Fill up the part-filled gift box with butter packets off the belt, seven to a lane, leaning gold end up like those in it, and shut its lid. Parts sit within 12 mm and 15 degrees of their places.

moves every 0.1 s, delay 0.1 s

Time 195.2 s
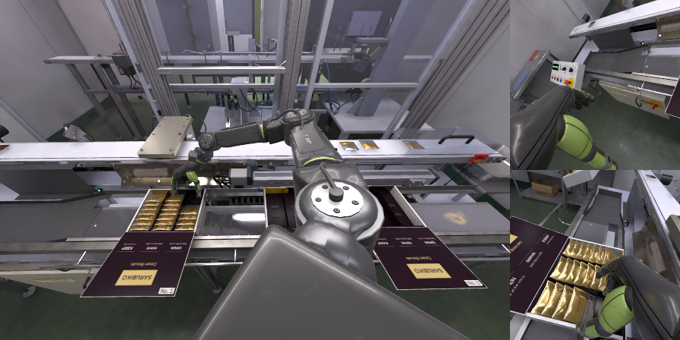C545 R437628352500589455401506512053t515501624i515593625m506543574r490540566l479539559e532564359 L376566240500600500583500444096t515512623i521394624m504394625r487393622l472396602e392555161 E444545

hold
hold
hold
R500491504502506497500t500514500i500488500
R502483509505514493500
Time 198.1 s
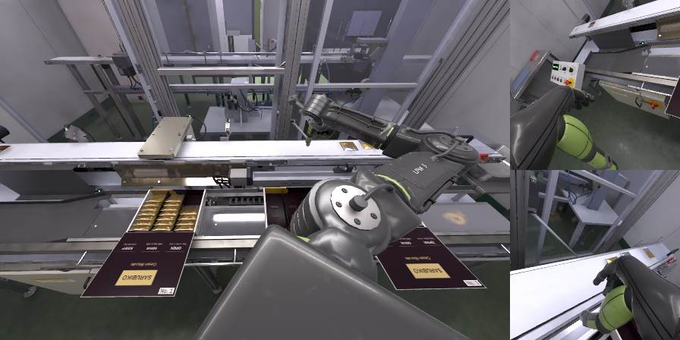C545 R562602399496599514576494565030t515516624i515578625m506543574r490541566l478539559e596559320 L375566240500600500583500444096t515512623i521394624m504394625r487393622l472396602e391556161 E444545

R515498506502509499500
R504498501501503499500
hold
R499499499
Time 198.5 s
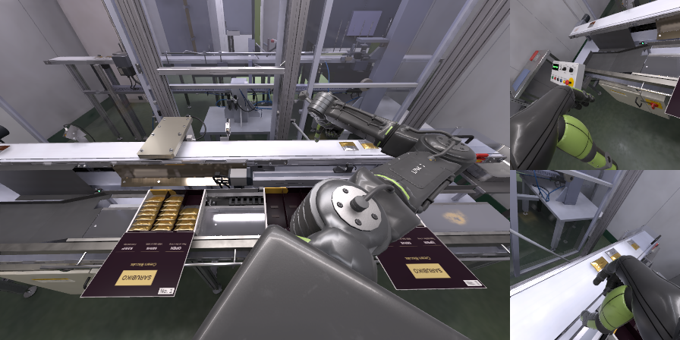C545 R573602403500598519588491547030t515516624i515578625m506544574r490541566l478539559e595559320 L375566240500600500583500444096t515512623i521394624m504394625r487393622l472396602e391556161 E444545

B499499500
B493495500
B482487500
B470479501
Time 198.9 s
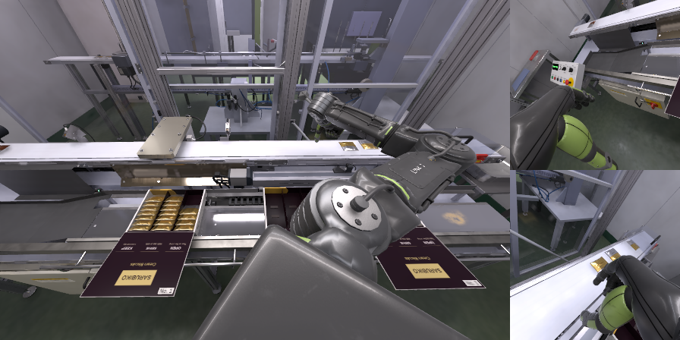C545 R573602403501598519588490547030t515516624i515578625m506544574r490541566l478539559e596559320 L376566240501600500583499444096t515512623i521394624m504394625r487393622l472396602e392556161 E444545

B460472501
B455468501
B455467501
B459471501
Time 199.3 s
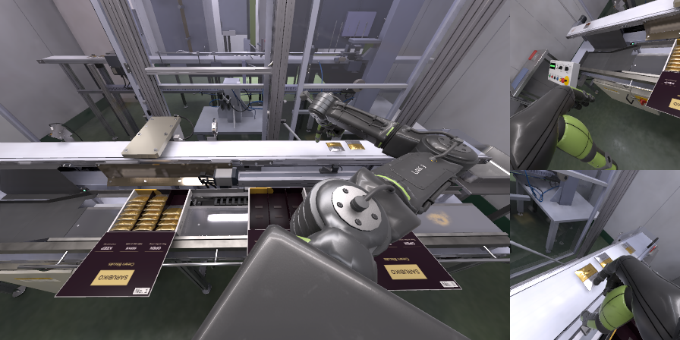C545 R574602403500598519588490546030t515516624i515578625m506544574r490541566l478539559e600559320 L376566240500600500583500444096t515512623i521394624m504394625r487393622l472396602e396555161 E444545

B466476501
B477484501
B490493500
hold
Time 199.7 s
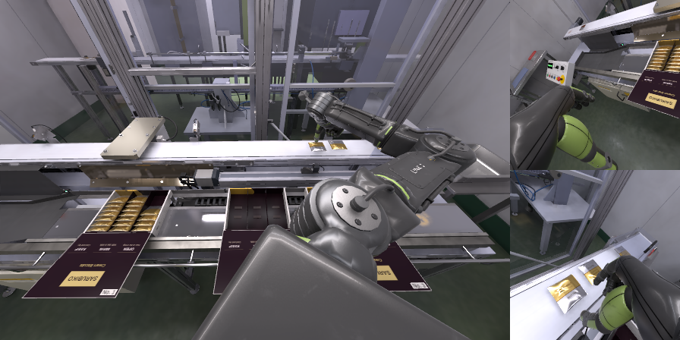C545 R572602403500598519588491547030t515516624i515578625m506544574r490541566l478539559e594559320 L375565240500600500583500444096t515512623i521394624m504394625r487393622l472396602e391556160 E444545

hold
hold
hold
hold
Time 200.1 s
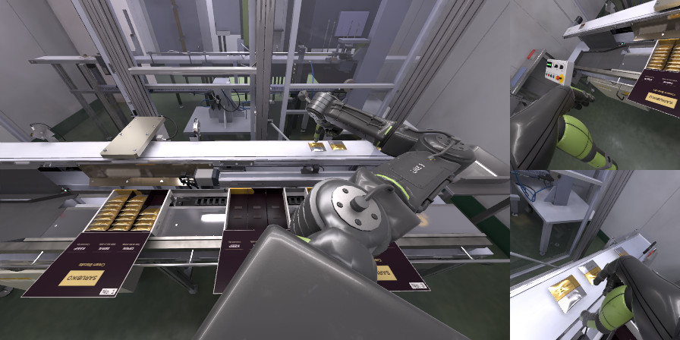C545 R572601403500598519588490547030t515516624i515578625m506544574r490541566l478539559e596559321 L375567240501600500583499444096t515512623i521394624m504394625r487393622l472396602e392556161 E444545

hold
hold
hold
R500504497497507500500
